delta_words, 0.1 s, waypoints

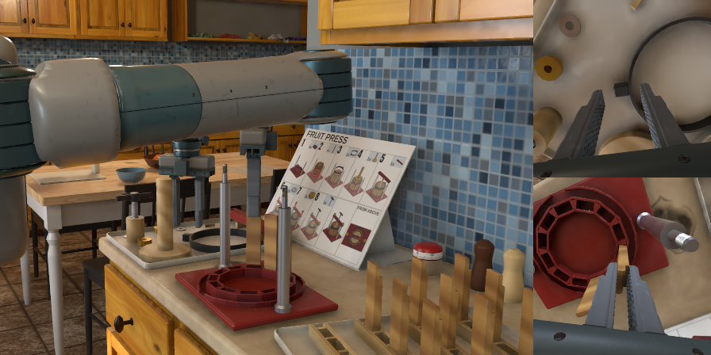R -21 291 1227, 0 100 0, 4 0 100, 13. L -190 390 1510, 0 100 0, 97 0 -24, 46. Base. Camera 443, 0 18 98, 100 -1 0

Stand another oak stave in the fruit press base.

R down 2 tipaway 0 close 13 L up 1 near 1 close 1 B500501500
